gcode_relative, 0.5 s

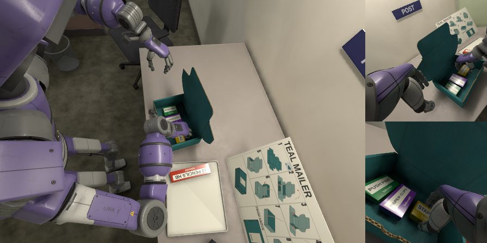R 465 -56 23, 0 0 -100, 100 -2 0, 38, tips 15 21 124, 21 73 125, 4 74 125, -13 73 122. L 450 194 206, -8 -16 -98, -91 43 0, 40, tips 16 -19 124, 21 -74 125, 4 -74 125, -13 -75 122. Base. Camera 318 -316 810, 22 36 -91, 94 -34 9

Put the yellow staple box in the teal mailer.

T1 G91 G1 X0.8 Y0.2 Z2.6 A0.0 B0.0 C0.0 S44.6
T1 M100 (thumb) -0.4 -21.7 4.0
T1 M100 (index) 0.4 14.8 2.8
T1 M100 (middle) -0.2 8.4 1.1
T1 M100 (ring) -0.5 6.5 1.0
T2 G91 G1 X0.0 Y0.0 Z0.0 A0.0 B0.0 C0.0 S39.9
